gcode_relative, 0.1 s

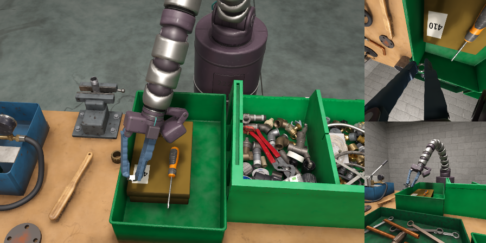R 681 -282 181, 53 -24 -81, -20 90 -40, 24. Camera 1275 -99 1127, -65 -5 -76, -7 100 -1

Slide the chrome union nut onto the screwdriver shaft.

G91 G1 X11.0 Y20.4 Z-9.0 A4.2 B-2.0 C-2.3 S0.0
